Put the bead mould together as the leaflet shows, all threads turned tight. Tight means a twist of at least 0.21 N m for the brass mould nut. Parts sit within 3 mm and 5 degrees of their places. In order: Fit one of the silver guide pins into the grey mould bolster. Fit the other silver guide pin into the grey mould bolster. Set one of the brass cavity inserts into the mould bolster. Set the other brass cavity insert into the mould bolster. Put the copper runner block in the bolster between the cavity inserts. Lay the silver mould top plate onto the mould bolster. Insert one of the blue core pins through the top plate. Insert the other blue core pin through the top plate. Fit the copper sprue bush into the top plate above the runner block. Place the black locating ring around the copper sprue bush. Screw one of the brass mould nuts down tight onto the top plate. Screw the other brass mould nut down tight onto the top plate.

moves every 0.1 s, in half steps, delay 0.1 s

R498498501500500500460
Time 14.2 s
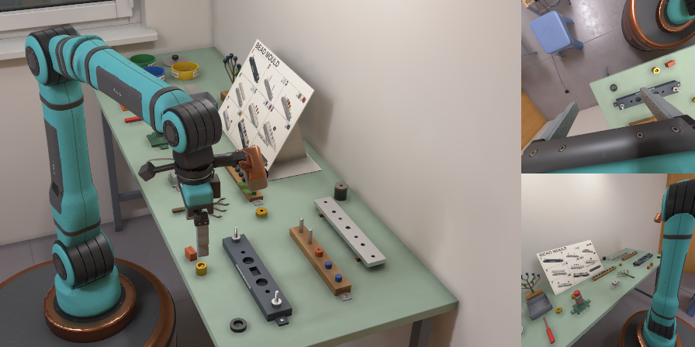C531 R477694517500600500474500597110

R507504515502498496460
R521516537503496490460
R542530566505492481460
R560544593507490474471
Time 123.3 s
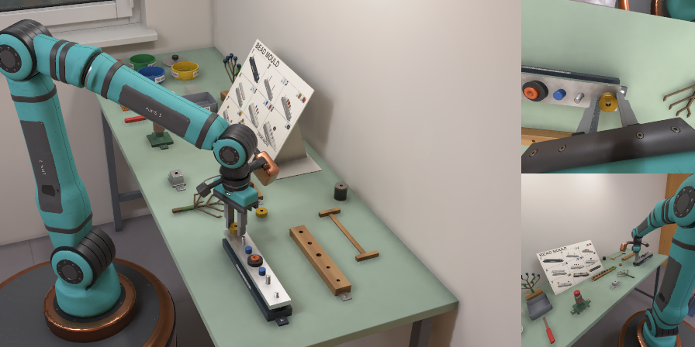C531 R493746593499600500437500577031

R500496500500580497500
R500496500500610497500
R500496500499636498500
R502496499499652498500
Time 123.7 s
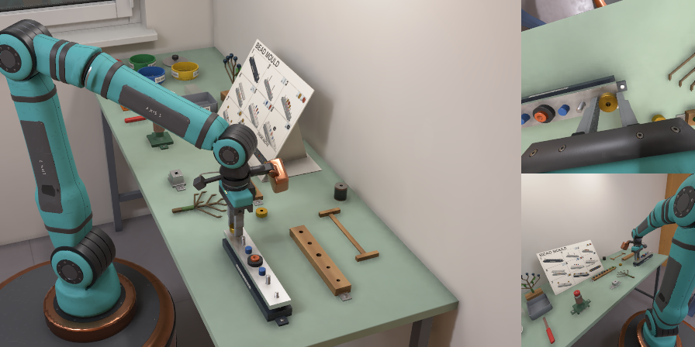C531 R493746593500600500481500598031

R502496499499658498500
R502496499499660498500
R502496499499660498500
R502496499499656498500
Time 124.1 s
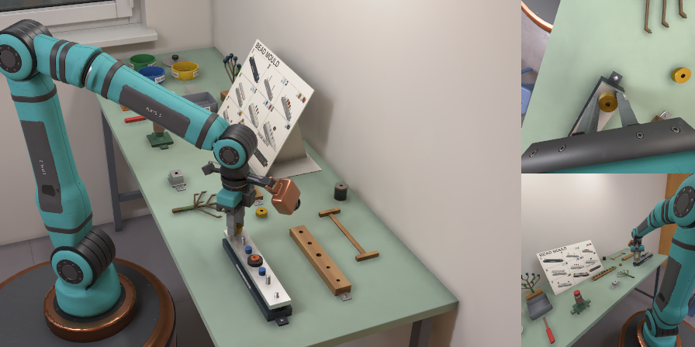C531 R493746593499600501559500581031

R502496499499632498500
R500496497499600498500
R500496497497574500500
R500496497497560500500
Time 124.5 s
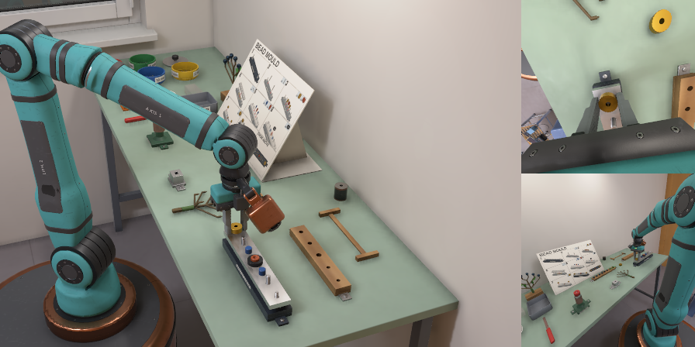C531 R493746593500600501595500531031

R500496497497554500500
R500496497499554498500
R500496497499576498500
R499496498499608498500
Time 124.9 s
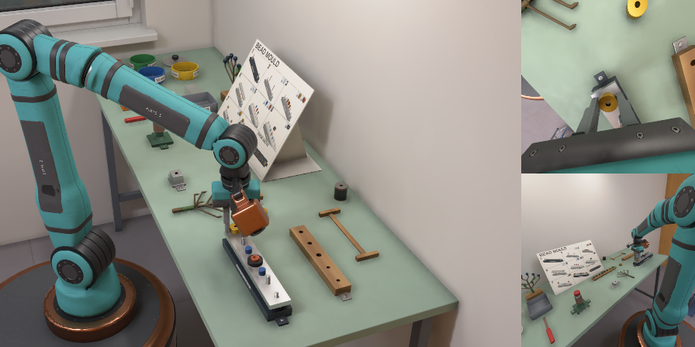C531 R493746593500600500600500501031

R499496498500636500500
R499496498500650500500
R499496498500656500500
R499496498500658500500
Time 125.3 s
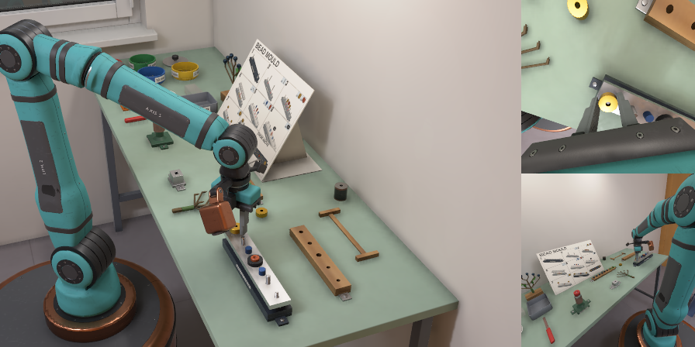C531 R493746593500600500575500434031

R499496498500660500500
R499496498500658500500
R499496498500622500500
R499496498500576500500
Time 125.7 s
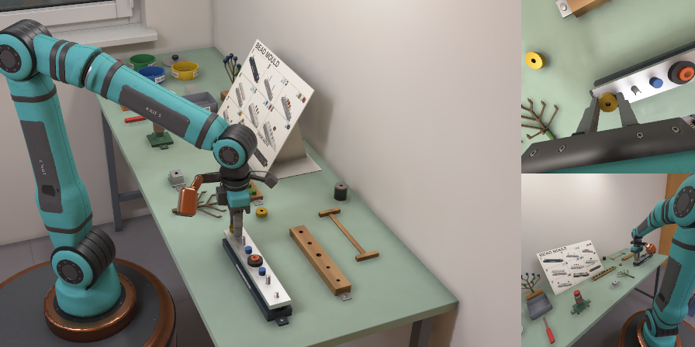C531 R493747593500600500505500400031

R499496498500536500500
hold
hold
hold
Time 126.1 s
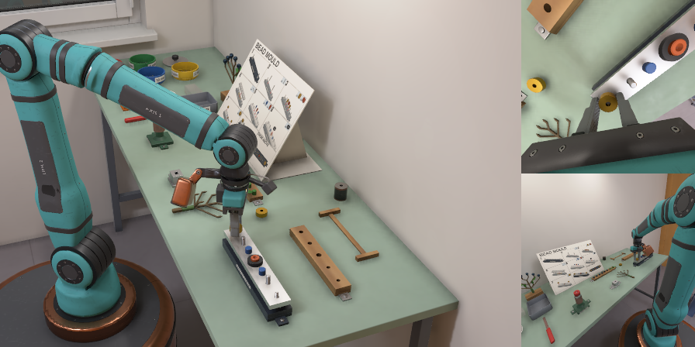C531 R493747593500600500489500401031

hold
R499496498500452500508
R499496498500406500500
R497496500500364500500
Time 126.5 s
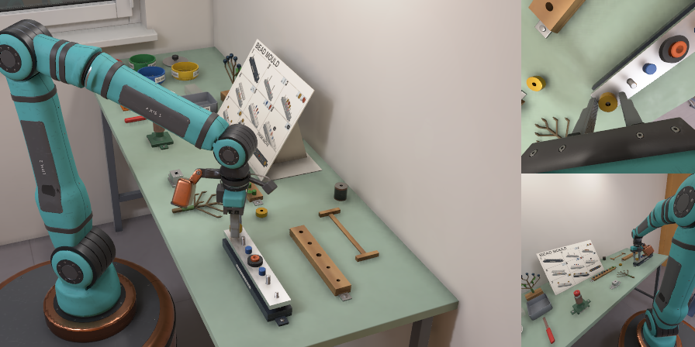C531 R493746593500600500505500400039

R498498501500348500500
R498498501499342498500
R498498501499340498500
R498498501499340498500
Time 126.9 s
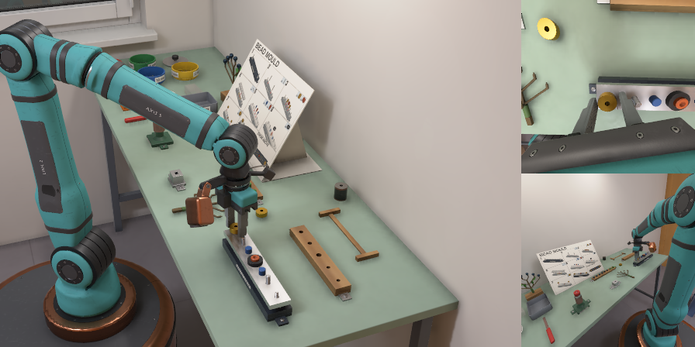C531 R493746593500600500576500434039

R497498500500340500500
R497498500500340500500
R497498500500340500500
R498498501499340498500
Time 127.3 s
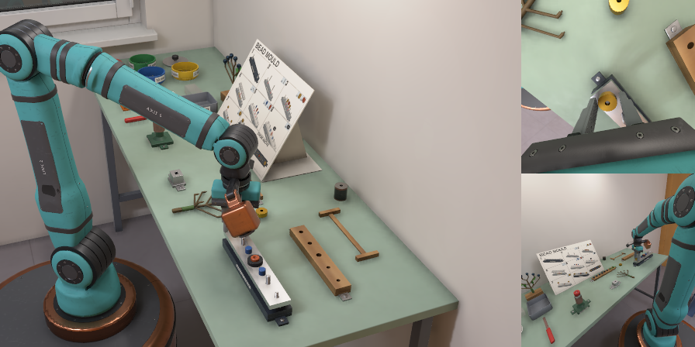C531 R493746593500600500599500513039

R498498501499340498500
R498498501499342498500
R497498500500342500500
R497496500500342500500
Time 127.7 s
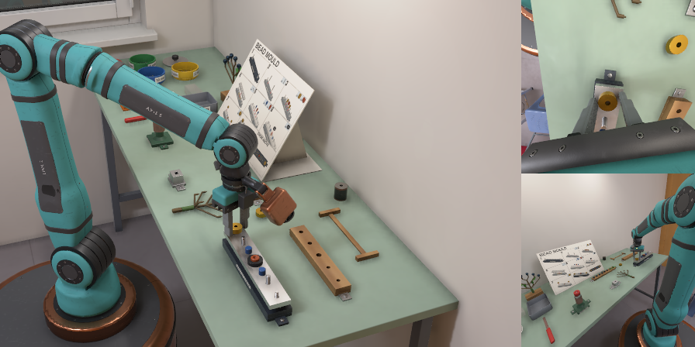C531 R493746593500600499557501582039

R497496500500340500500
R498498501500340500500
R498498501500340500500
R498498501501340502500
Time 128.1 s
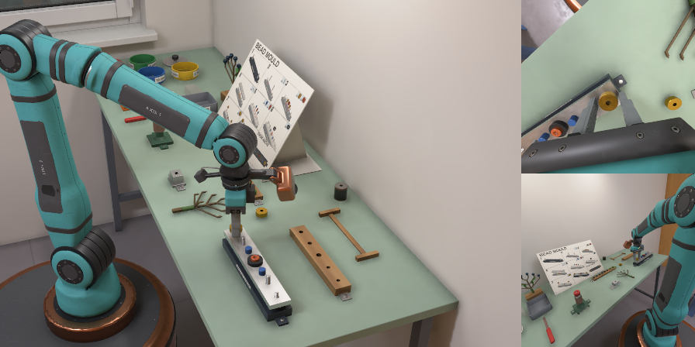C531 R493746593500600499477501597039

R499498498501340502500
R499498498501340502500
R499498498500340500500
R498498501500340500500
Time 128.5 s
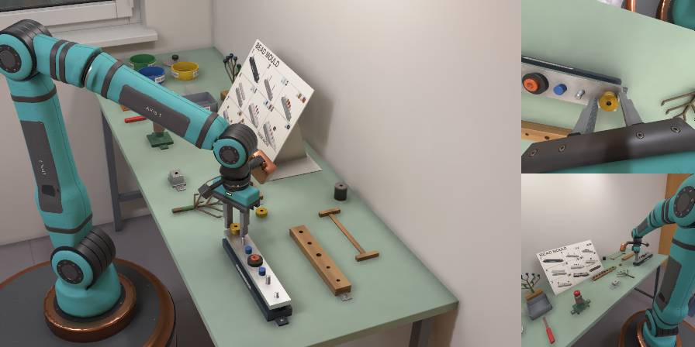C531 R493746593500600499412500548039

R498498501500340500500
R498498501501340502500
R498498501501340502500
R497498500498342501500
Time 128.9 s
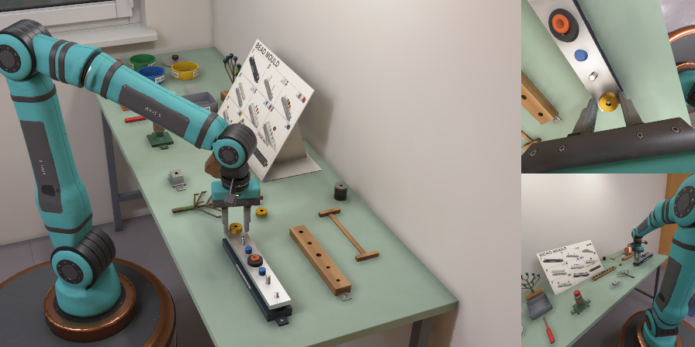C531 R493746593500600500406500467039

R497498500498348501500
R497498500498388501500
R498498501500432500500
hold
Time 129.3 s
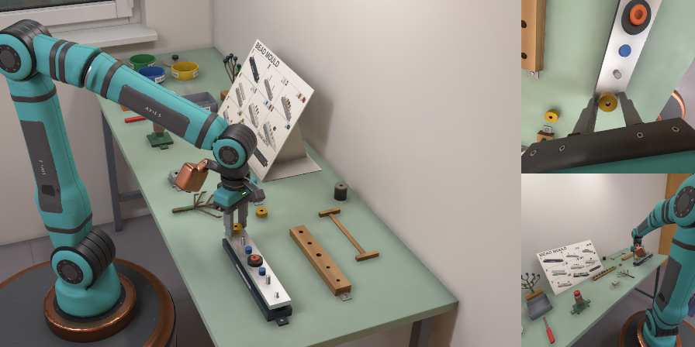C531 R493746593500600500446500416039

hold
hold
hold
R497498500500548500490
R497498500500594500500
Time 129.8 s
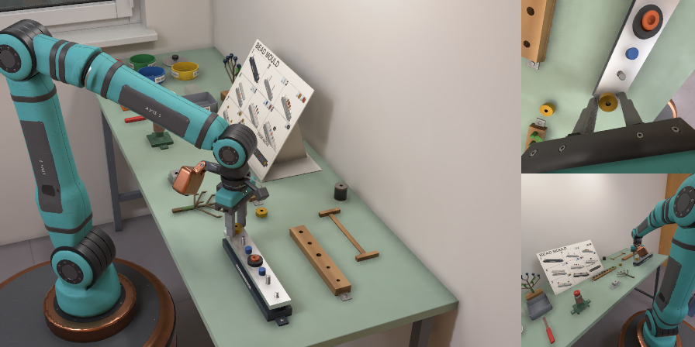C531 R493746593500600500450500414039

R497498500500634500500
R498498501500652500500
R498498501500658500497
R500498500500660500500
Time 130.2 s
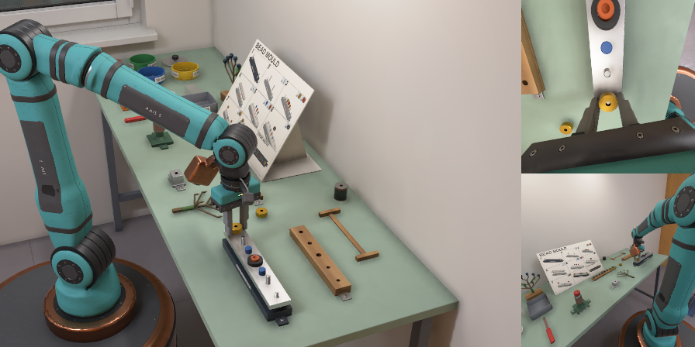C531 R493746593500600500412500452031

R500498500502660499500
R500498500500658497500
R500496500500658497500
R500496500499654498500
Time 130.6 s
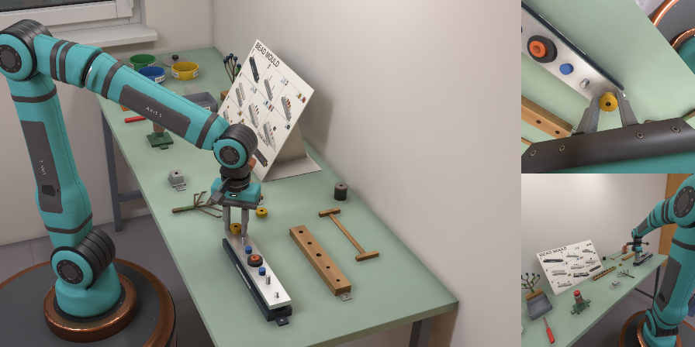C531 R493746593500600500410500543031

R500496500499628498500
R500496500499598498500
R500496500500572497500
R500496500500560497500
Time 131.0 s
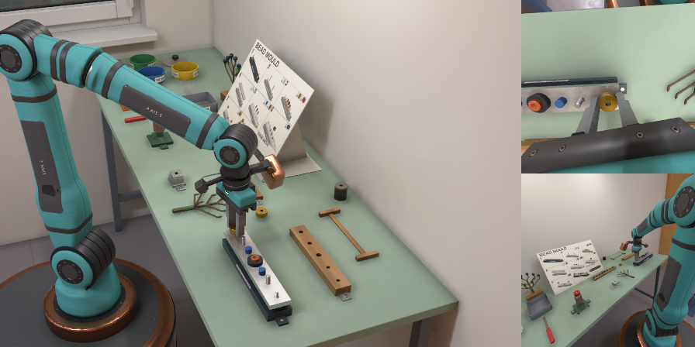C531 R493746593499600500455500590031

R500496500500554497500
R500496500499556498500
R500496500499580498500
R500496500499610498500
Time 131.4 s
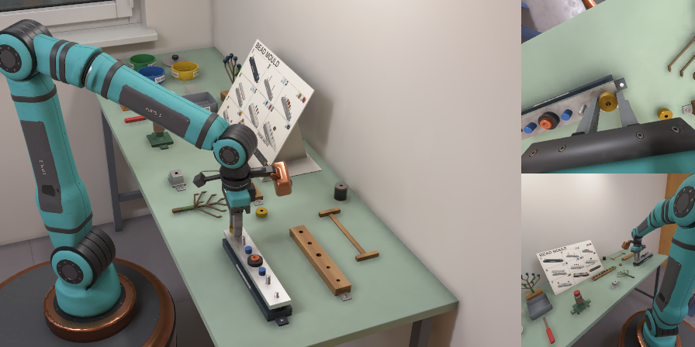C531 R493746593500600500484500599031

R500496500499638498500
R502496499499652498500
R502496499499658498500
R502496499499656498500
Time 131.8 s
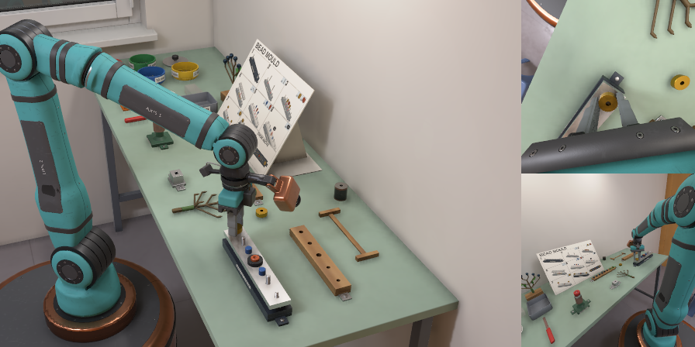C531 R493746593500600500550500586031

R500496497499632498500
R499496498499600498500
R499496498499574498500
R499496498499560498500
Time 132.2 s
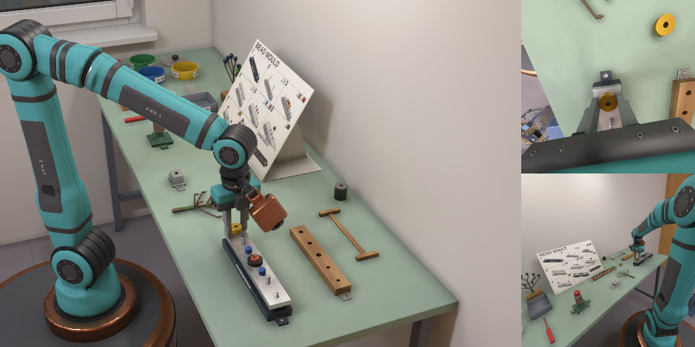C531 R493746593500600500593500536031

R499496498499554498500
R499496498500554500500
R499496498500576500500
R499496498500608500500
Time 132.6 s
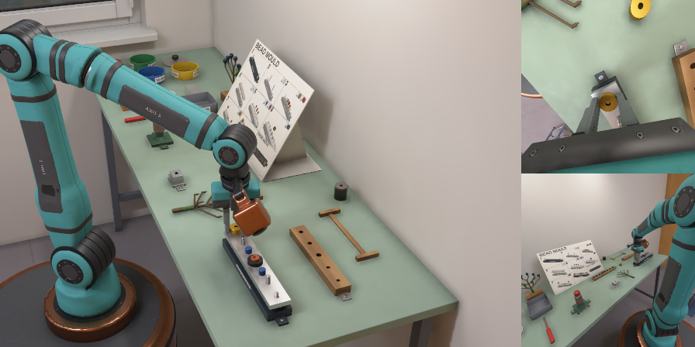C531 R493746593500600500600500507031

R499496498498636501500
R499496498498650501500
R499496498498656501500
R499496498500656500500
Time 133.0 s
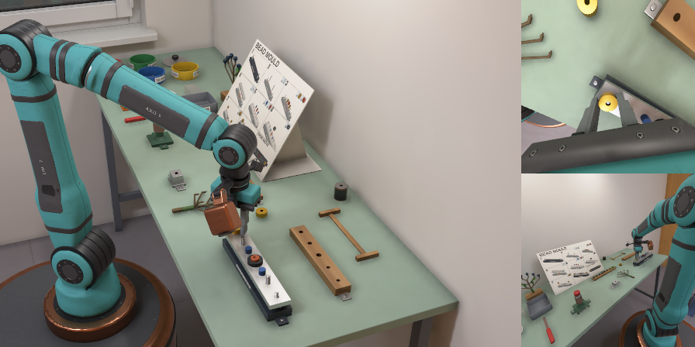C531 R493746593500600500587500451031

R499496498500634500500
R499496498500604500500
R499496498500576500500
R499496498500562500500
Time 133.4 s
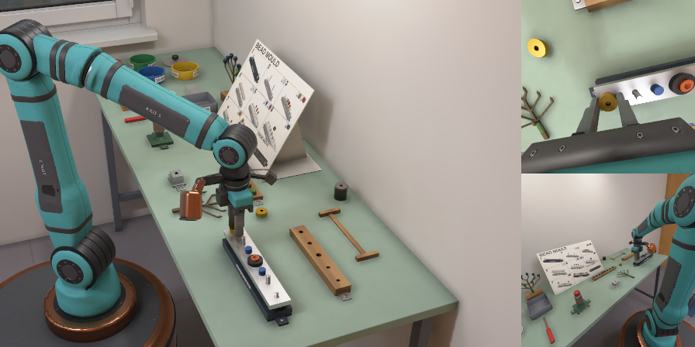C531 R493747593500600500527500404031

R499496498500556500500
R499496498500552500500
R499496498500540500500
R499496498500526500500
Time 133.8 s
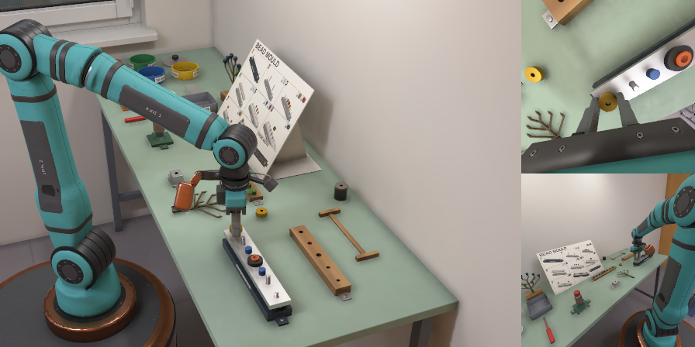C531 R493747593500600500497500400031

hold
hold
hold
hold
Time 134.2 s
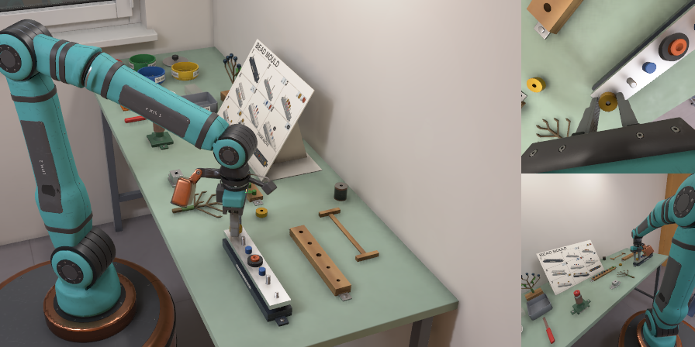C531 R493747593500600500489500401031

R499496498500452500508
R499496498500406500500
R499496498500364500500
R498498501500348500500
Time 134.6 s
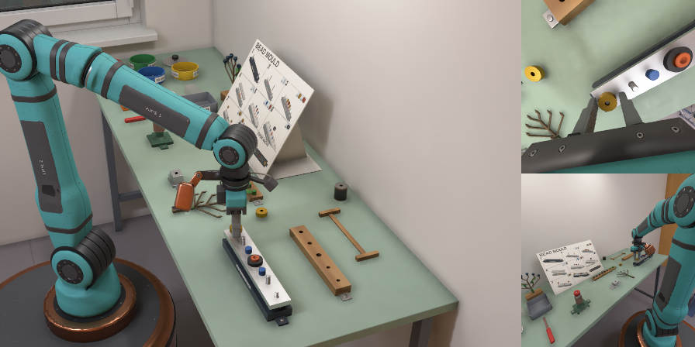C531 R493746593500600500524500403039

R498498501499342498500
R498498501499340498500
R498498501499340498500
R498498501500340500500
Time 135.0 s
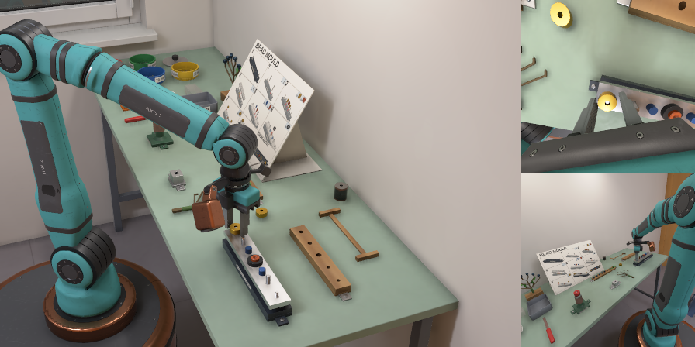C531 R493746593500600500588500452039

R498498501500340500500
R497498500500340500500
R497498500499342498500
R497496500499342498500
